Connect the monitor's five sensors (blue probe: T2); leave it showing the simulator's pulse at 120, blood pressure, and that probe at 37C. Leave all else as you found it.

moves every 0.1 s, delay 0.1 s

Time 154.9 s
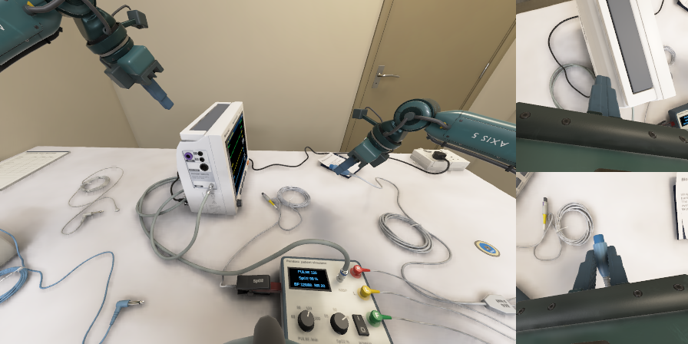C535 R557569354465585538573500568018e620533273 L450528365532585542579500439000e395518290

R453477463498512502500e494480503 L550499529502524498500
R450481466497514503500e487478510 L543502526501521498500
R446485470496515504500 L528512517501514498500
R442488475496515506500 L514521508501507499500
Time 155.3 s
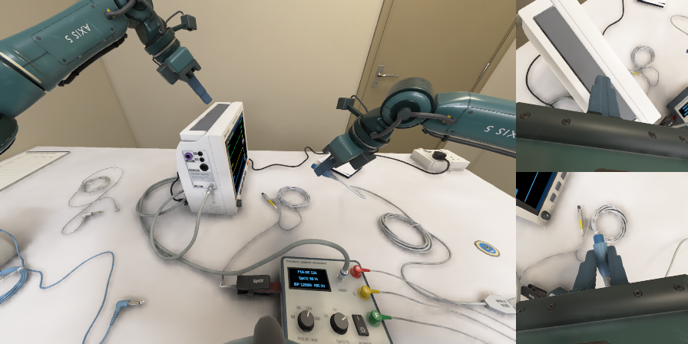C535 R532560338470586542586506550018e615523277 L469531376546583531557500418000e411518301

R438492479496516507500 L503522503
R437496483496517508500 L500518501
R436499486496517509500e453482528 L499514500
R436500488497516510500e449484525 L500512500
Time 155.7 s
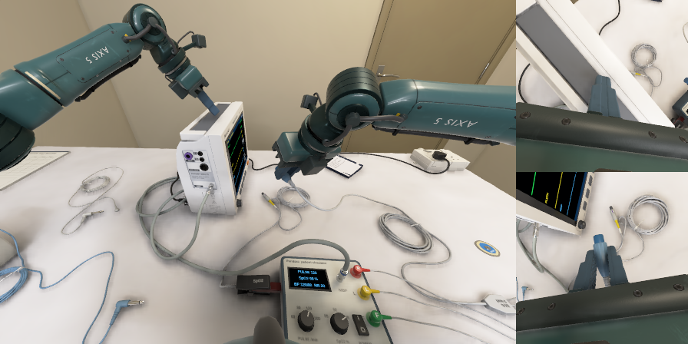C535 R508559332471585544594517530018e597516289 L469538376547583531556500417000e409523301

R437500488498516510500e446487522 L500507500
R437499488498517510500e443489518
R437499489499517510500e439490513
R440500491500516510500e441493508
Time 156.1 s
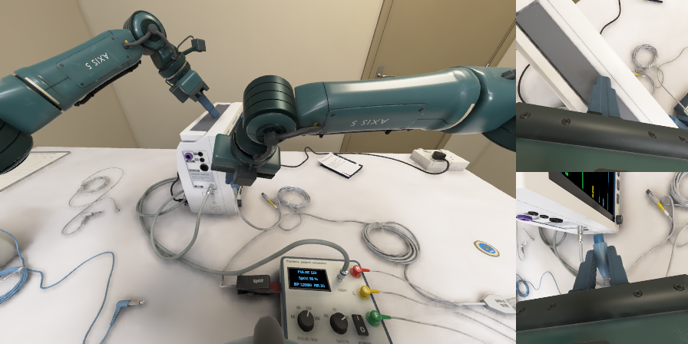C535 R481559327470581550595531506018e572511298 L469538377547582533556501417000e408523301

R452503500501512508500
R466506510501508506500
R482508518500505503500
R493508520
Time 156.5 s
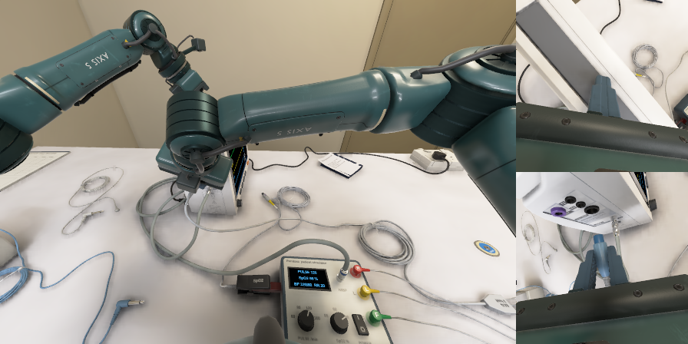C535 R465561330471578555592539494018e556512300 L469538377547582533556501417000e408523301

R499505513
hold
R501500501
hold
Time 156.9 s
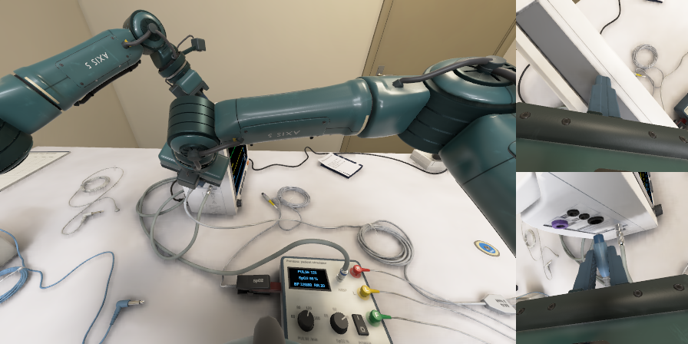C535 R465562333471578555592539494018e556513300 L469538376547582533556501417000e408523301

hold
hold
hold
hold
